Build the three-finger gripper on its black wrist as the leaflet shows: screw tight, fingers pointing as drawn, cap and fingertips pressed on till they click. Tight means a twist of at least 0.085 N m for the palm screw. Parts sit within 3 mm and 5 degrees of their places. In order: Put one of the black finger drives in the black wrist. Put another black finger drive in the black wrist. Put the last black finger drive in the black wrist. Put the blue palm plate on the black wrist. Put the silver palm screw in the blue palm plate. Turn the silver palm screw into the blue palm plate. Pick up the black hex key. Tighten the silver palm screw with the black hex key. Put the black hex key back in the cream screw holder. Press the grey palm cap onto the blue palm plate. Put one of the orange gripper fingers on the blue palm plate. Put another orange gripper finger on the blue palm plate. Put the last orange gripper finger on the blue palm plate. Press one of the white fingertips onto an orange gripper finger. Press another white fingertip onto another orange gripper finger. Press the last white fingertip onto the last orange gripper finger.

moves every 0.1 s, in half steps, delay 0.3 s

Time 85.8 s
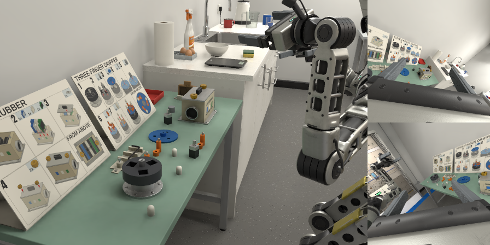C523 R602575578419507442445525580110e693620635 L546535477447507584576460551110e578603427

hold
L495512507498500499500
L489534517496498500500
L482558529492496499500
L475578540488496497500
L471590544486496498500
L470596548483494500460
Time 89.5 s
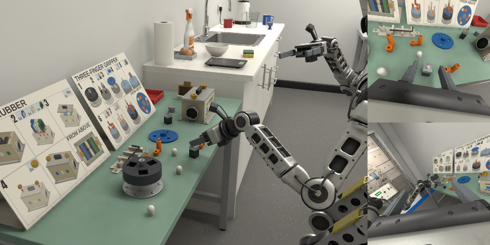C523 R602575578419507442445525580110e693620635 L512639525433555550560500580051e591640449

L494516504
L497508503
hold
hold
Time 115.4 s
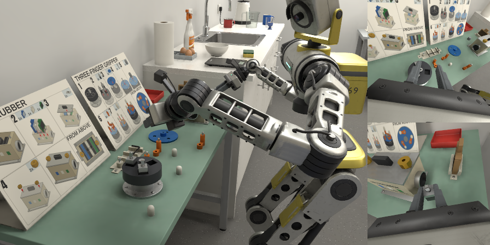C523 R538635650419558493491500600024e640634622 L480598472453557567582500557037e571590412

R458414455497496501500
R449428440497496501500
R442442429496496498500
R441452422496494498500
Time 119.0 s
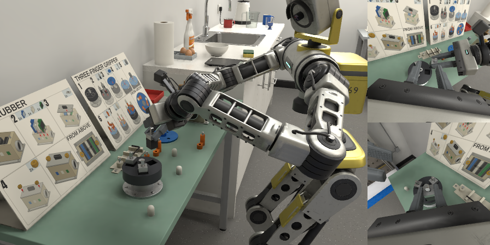C523 R476617485437558448436500577024e540600579 L480598472453557567582500557037e570590413

R499508497
hold
hold
hold
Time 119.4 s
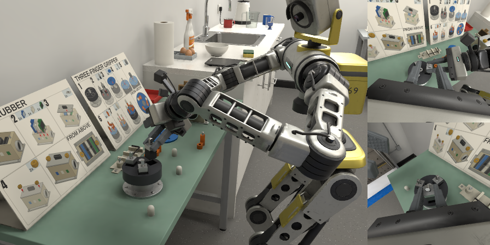C523 R476622481438558447435499576024e540599576 L480598472453557567582500557037e570591413

R502508501499500497500
R503514503
R501516503499502497500
R500512500
R500510500
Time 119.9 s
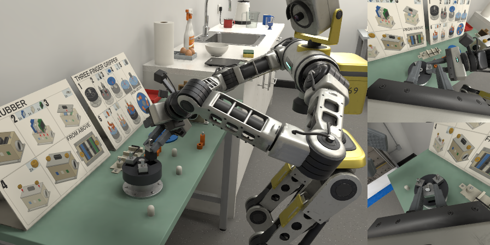C523 R476624481438558447435500576024e540599576 L480598472453557567582500557037e570591413

R500510500
R500514500
R502518501
R502522501
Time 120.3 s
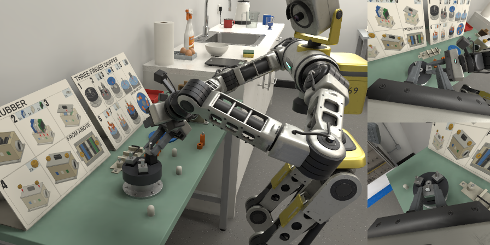C523 R476626482438558447435501576024e541600576 L480598472453557567582500557037e570591413

R500520500
R500518500
R502512501
R502508501
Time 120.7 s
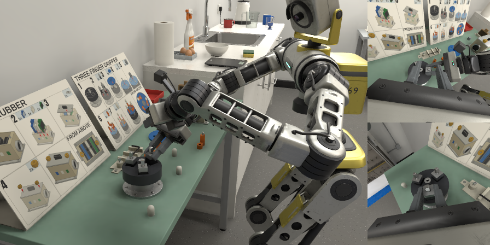C523 R476631482438558447435501576024e542602576 L480598472453557567582500557037e570591413

hold
hold
R500502500
R500500500499500497513
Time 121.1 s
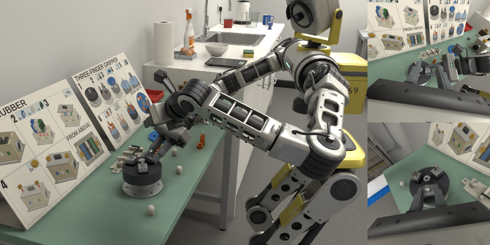C523 R476632482438558447435501576024e542604575 L480598472453557567582500557037e570591413

hold
hold
hold
R502496501
R506482507
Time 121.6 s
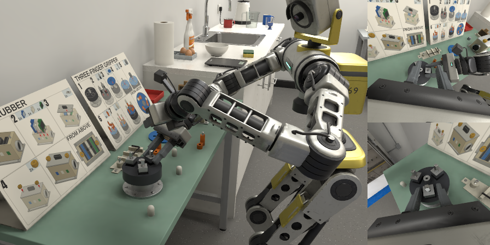C523 R476633482439558446435502576037e542604575 L480598472453557567582500557037e570591413

R512466513
R521446522
R528432533
R530436560500504500500
R528448585500508500500
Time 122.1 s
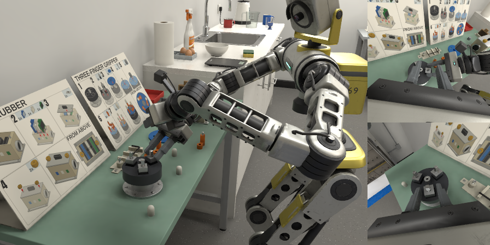C523 R477629483439558447435502576037e541603578 L480598472453557567582500557037e570591413

R525464603500508500500
R520474610502508501500 L501496503500498500500
R520484611502510501500 L504482512500494496500
R519486613500510500500 L507462525500490489513
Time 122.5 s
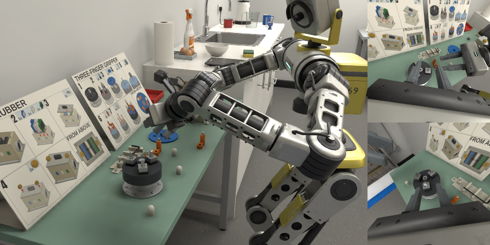C523 R484616495437558448437502578037e539601590 L480598472453557567582500557037e570591413

R518490615501510498500 L515444543500484483500
R516492616501512498500e535494594 L521434554499478480500
R516494614500512500500e542492593 L532434565497474480500
R516494614500512500500e551492592 L540442572498472478500
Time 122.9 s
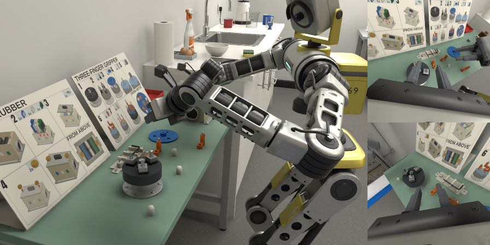C523 R488611518433557452443501582037e543602611 L481594474453559565579497561043e569590413

R516496616501512498500 L548452580497472480500
R514496616500512500500 L551462581495472481500
R516496614500512500500 L554474585495472481500
R516494614502512501500 L555482587494472483500
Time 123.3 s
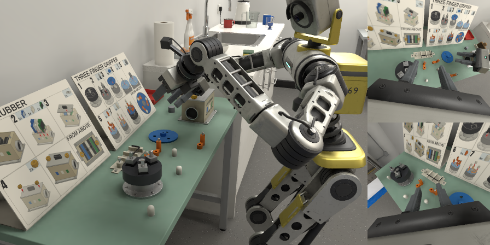C523 R492609543430558458450501586037e552601631 L487581488451567556566487574050e558586418

R514494614502512501500 L554492591493472484500
R514494614500512500500e591458569 L551498592494474487500e437442576
R516494614500510500500 L544506593494476489500e453424569
R517492613500510500500 L540514594493476491500e461416575
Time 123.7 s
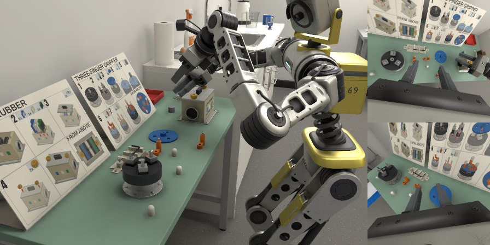C523 R496608567426558465458501591037e567598648 L499575506450576543547483586050e542580430

R517494613500510500500 L527526597491478494500e466422590
R516492610500508500500 L517534597493480497500e470442596
R514492594500506500500 L503542594494480500500e473466604
R512492576500506500500 L489550591493482501500
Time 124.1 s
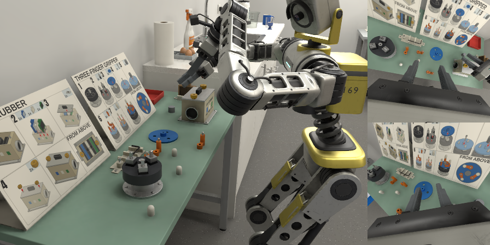C523 R499607591424557471465501594037e588588661 L509576526450582529529485594050e531565446

R509494558 L473558582494486504500
R505496541501504498500 L462566573495488507500
R503498520 L454574561495488511500
R501500507 L449582551497490514500
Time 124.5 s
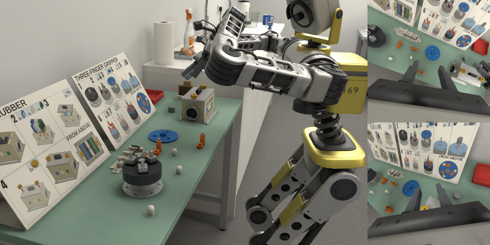C523 R502605612422557475470501595037e605578665 L510585546447583516514491599050e525557469

L449586542496492516500
R500500500 L450590532496492516500
L452594524497494518500
L456598517498496521500
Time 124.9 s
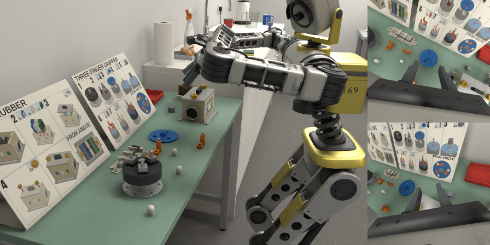C523 R503604617422558476471501596037e609575665 L501600559440579507506496600050e523562484

L462600513500498522500
L468598509500498522500
L475586503500500517500
L482570501498500514500
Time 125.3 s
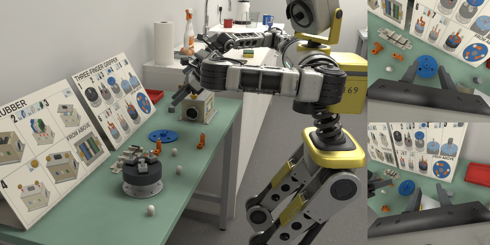C523 R503604617422558476471501596037e609575665 L492617565431572502501499600050e523572493

L489552500500500511500
L494538500501500507500
L496522498500500504500e502504505
Le501490509
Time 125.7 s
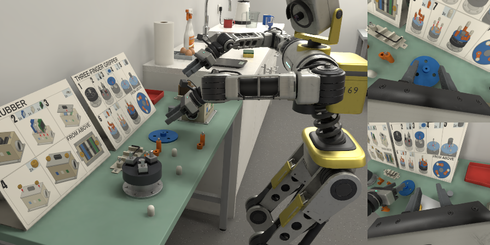C523 R503604617422558476471501596037e609575665 L485637566420560500500500600050e525583498

hold
L500500500
hold
hold
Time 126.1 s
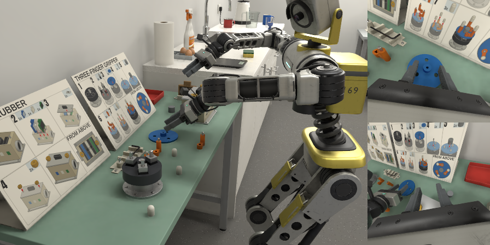C523 R503604617422558476471501596037e609575665 L484642566418557500500500600050e526584500

hold
hold
hold
R502500501
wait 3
L492514499
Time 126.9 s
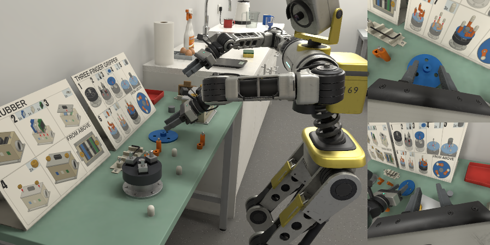C523 R503604618422558476471501596037e609575665 L484642566418557500500500600050e526584500

L486526498
L485528500
L487524501
L489520500
L492516499
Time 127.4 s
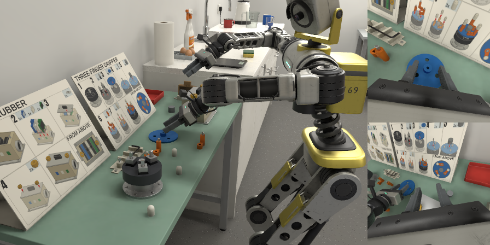C523 R504604617422558476471501596037e610575665 L483645566418557500500500600050e526586500

hold
L498502499
hold
L500500500500500500460
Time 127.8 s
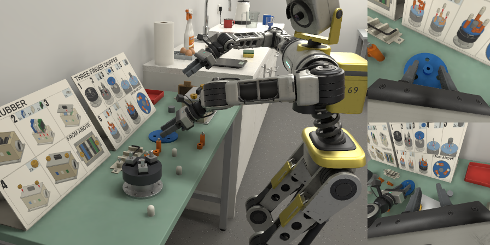C523 R504604617422558476471501596037e610575665 L480650566418557500500500600050e527588501

L500500500500500500460
L500500500500500500461
hold
hold
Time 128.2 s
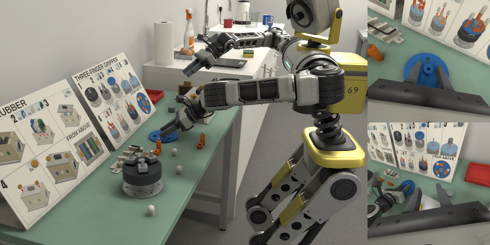C523 R504604617422558476471501596037e610575665 L480650566418557500500500600025e527589501

hold
L504488500
L509474499
L518458499
L526448493500502500500
L524438469500504500500
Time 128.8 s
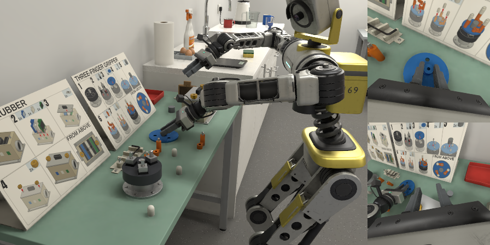C523 R503605617422558476471501596037e610575665 L481648566418557500500500600023e527588500

L511432440500508500500e482444428
L500436420500512500500e484438405
L491446410500514500500
L486454406499514502500
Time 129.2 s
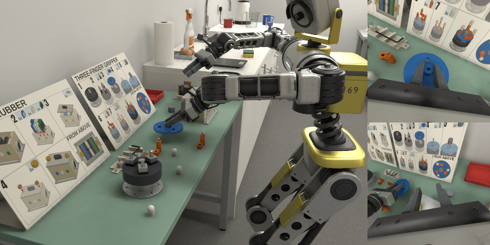C523 R504604618422558476471501596037e610575666 L485637562418557502503500600023e524582495

L483458404499514502500
L481464404500516500500e529464380
L479466403500516500500e542464381
L480468401500516500500
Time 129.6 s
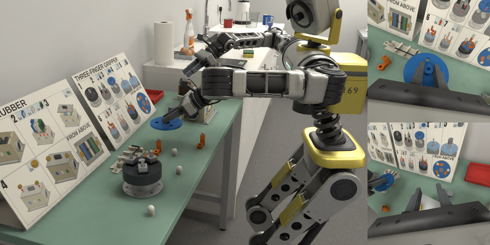C523 R503604617422558476471501596037e610575665 L484627546419557510512500599023e523571473

L479470403500518500500
L479472403500518500500e573486394
L478474400500516500500e578486409
L478478400500516500500e581492418
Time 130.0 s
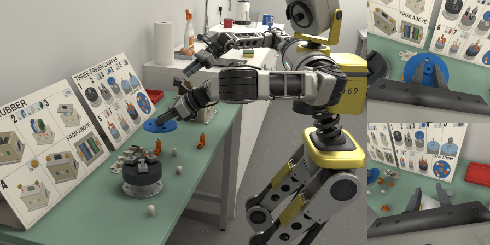C523 R503605618422558476471501596037e610576665 L479619522421557521525500597023e531564447

L478482400500514500500
L477488402499514502500e573514441
L478494405499512502500e563516456
L481504419500510500500e550522466
